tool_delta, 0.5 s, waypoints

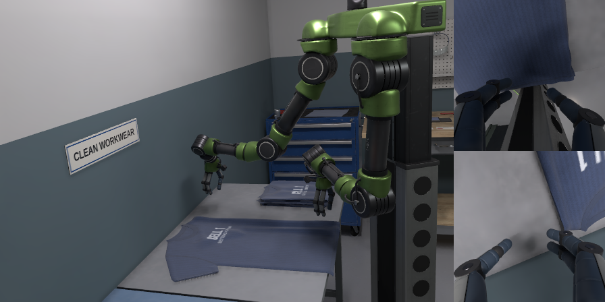R -123 684 2000, -5 100 -3, -62 -6 -78, 56, tips 0 -37 145, 12 36 147, -12 36 147. L 322 684 1644, -3 100 -4, 62 5 78, 56, tips 0 37 145, 12 -36 147, -12 -36 146. Base. Camera 805, -2 25 97, 100 9 0

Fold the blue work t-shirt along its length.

R509455496507499519501t500500500i500501500m500501500 L486454501494502520501t500500500i500500500m500500500 B500500500
